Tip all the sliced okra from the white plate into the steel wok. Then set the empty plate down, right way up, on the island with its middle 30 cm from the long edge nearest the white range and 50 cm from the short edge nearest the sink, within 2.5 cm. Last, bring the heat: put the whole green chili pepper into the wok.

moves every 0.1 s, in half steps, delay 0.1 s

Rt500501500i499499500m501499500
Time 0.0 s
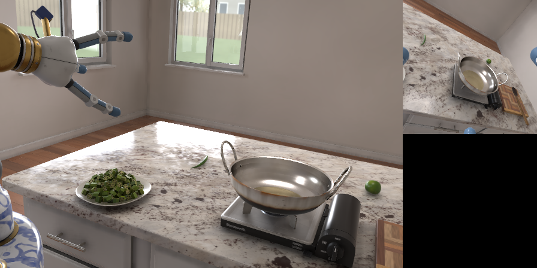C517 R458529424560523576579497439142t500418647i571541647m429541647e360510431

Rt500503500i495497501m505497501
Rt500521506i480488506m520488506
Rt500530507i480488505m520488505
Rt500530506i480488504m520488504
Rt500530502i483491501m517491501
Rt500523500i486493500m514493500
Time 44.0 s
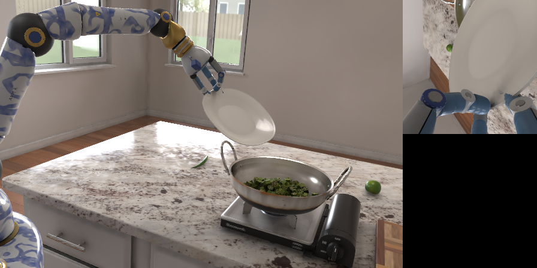C517 R519547506574567503440563549044t500515626i513536653m480530656e407515457

R403524584476492485500e462492516
R402526586477494486500e474498520
R405528585477494486500
R405530585477492486500
R412536576479494486500
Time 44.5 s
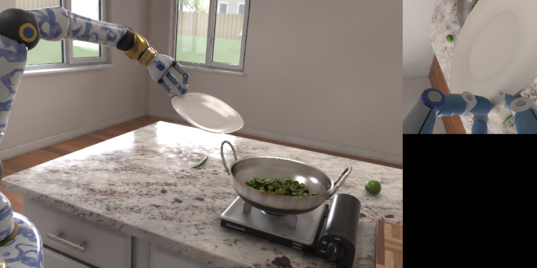C517 R492555530583556495447580528045t500516625i513537653m480530656e397514464

R420546568481494488500
R430562558483496489500
R442574545486496491500
R454588532491498494500
R464600524493498495500
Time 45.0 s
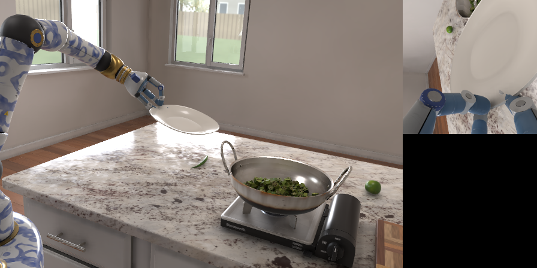C517 R477569543587548492453587516044t500516625i513536653m480530656e395516472

R472610514493498497500
R475616509495498497500e516528546
R477616509
R477614509498500498500
R477608507496500499500
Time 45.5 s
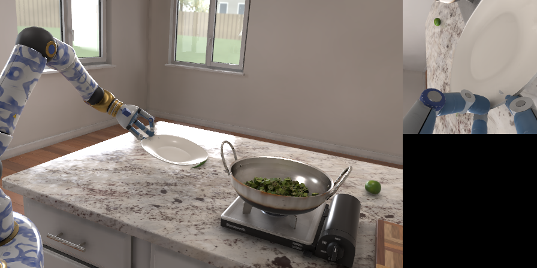C517 R469602546588546492455589513044t500515626i513537653m480530656e398525487

R479596506495498497500
R485578505
R489562504
R490544502i496489501m506489500
R492528502i495490500m507490500
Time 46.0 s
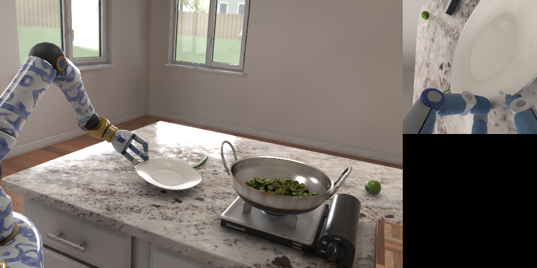C517 R465621548589545492456589511045t500515626i513537653m480530656e400534497

R496512499498500498500t500511486i494491500m507491500
Rt500512482i493492500m507491500
Rt500512479i493493500m508491499
Rt500512477i492493499
R500498500
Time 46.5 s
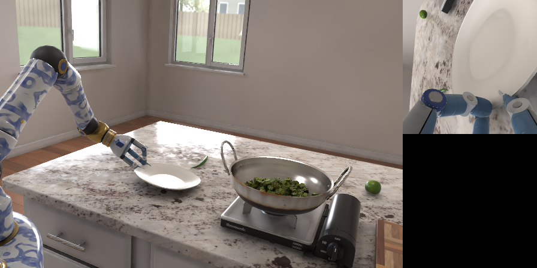C517 R465623548589544491457590510050t500518621i514538654m480535656e399535498

R503500505
R504502511
R508506517m508488500e512514508
R508510521m508490500
R508514517i492493499m508491500
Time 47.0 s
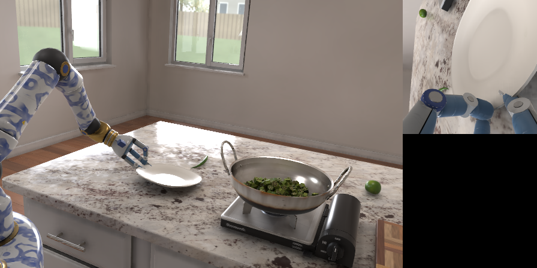C517 R466625551589544491457589510050t500518620i514537654m480536656e401538500

R504514511i492494500m508492500
R501516506
R501516504i490493499m508493499
R500518502
R502520500i486492498m511490499
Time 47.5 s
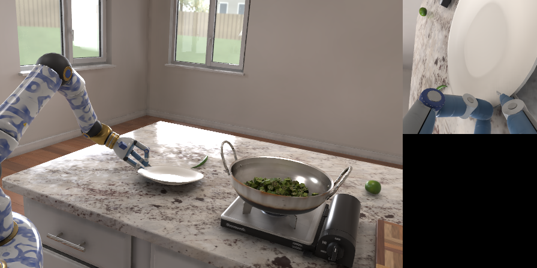C517 R466627553590543491457590510048t500517621i516536655m483537655e402540502

hold
Ri486494497m510490499
Rm510491499
hold
R505514503500500502500t500502504i489481497m511477497
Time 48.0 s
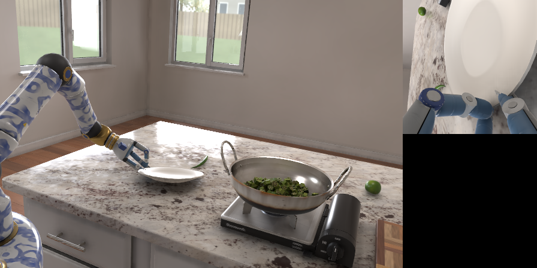C517 R466627552589544491457590510045t500517621i513534655m486535655e402541502

R505516503t500464528i496468487m504466486
R505518503t500452530i503471485m494470485
R504512499t500441521i518482487m479485487
R500506498t500462504i529501493m476506497
R500508498t500489497i520511503m484512504
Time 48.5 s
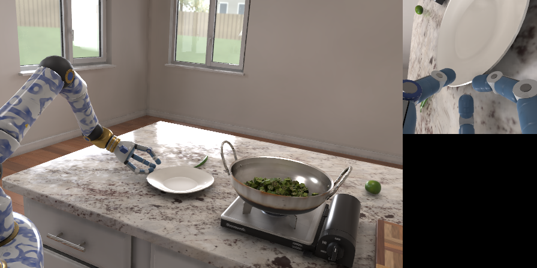C517 R467631552589545491456589510044t500458651i522505640m476506641e402542503

R498508500t500506496i508511506m494510505
R494504499t500510498i504506507
R486500501t500506499i498504504m501503502
R474498501i497502501
R464496503
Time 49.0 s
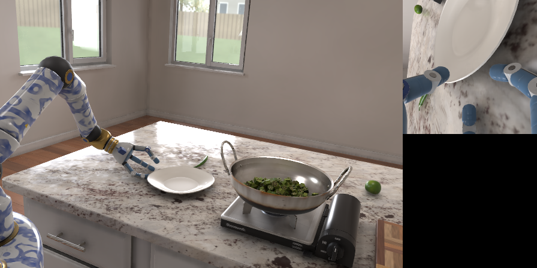C517 R465631553589545491456589510054t500465647i532516647m470517646e402543504

R458496505
R460496504
R470498502
R480498502
R490498502
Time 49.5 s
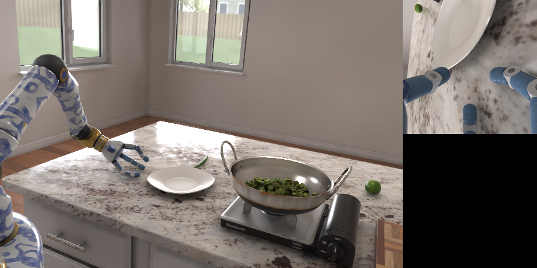C517 R455631554589545491456589510053t500466647i529517647m470517647e397542505

hold
hold
hold
Rt500515500i498499500m502499500
hold
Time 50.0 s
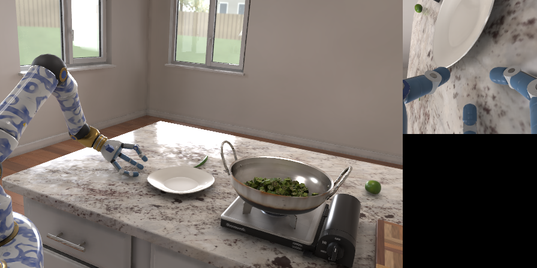C517 R455631554589545491456589510050t500468647i529517647m471517647e397542505

hold
hold
hold
hold
hold
